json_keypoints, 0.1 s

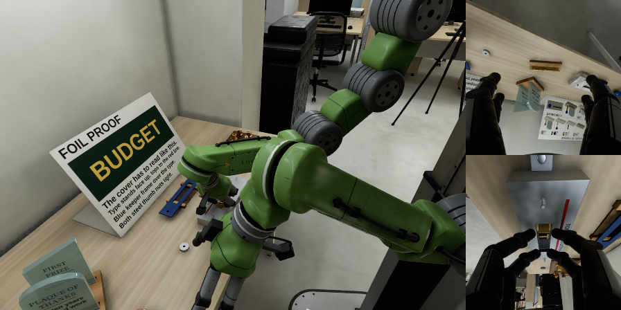R 489 -146 875, -16 -47 -87, 94 -33 1, 23, tips 18 -19 146, 18 20 146, -18 13 145, -18 -12 146. L 481 230 1045, 47 3 -88, -7 100 0, 126, tips 18 74 147, 18 -74 147, -18 -74 147, -18 74 147. Base. Camera 415 487 1478, 5 -82 -57, -100 -6 -1
{"right": {"points": [507.5, -88.8, 979.5, 468.2, -138.6, 875.3, 509.1, -152.8, 875.7], "thumb": [18.4, -18.9, 146.1], "index": [18.4, 20.4, 146.3], "middle": [-18.4, 12.7, 145.4], "ring": [-18.4, -12.5, 145.5]}, "left": {"points": [424.8, 225.4, 1150.6, 476.0, 302.4, 1044.8, 486.2, 156.7, 1044.6], "thumb": [18.4, 74.0, 146.6], "index": [18.4, -74.0, 146.5], "middle": [-18.4, -74.0, 146.6], "ring": [-18.4, 74.0, 146.6]}, "base": [0.0, 0.0, 0.000]}

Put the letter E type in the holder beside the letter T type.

{"right": {"points": [507.4, -88.6, 979.6, 466.8, -138.0, 875.4, 510.4, -153.1, 875.9], "thumb": [18.4, -20.7, 146.1], "index": [18.4, 21.4, 146.3], "middle": [-18.4, 20.0, 146.4], "ring": [-18.4, -19.5, 146.6]}, "left": {"points": [424.8, 225.4, 1150.6, 475.9, 302.5, 1044.9, 486.1, 156.8, 1044.6], "middle": [-18.4, -74.1, 146.5], "ring": [-18.4, 74.1, 146.5]}, "base": [0.1, 0.1, 0.000]}
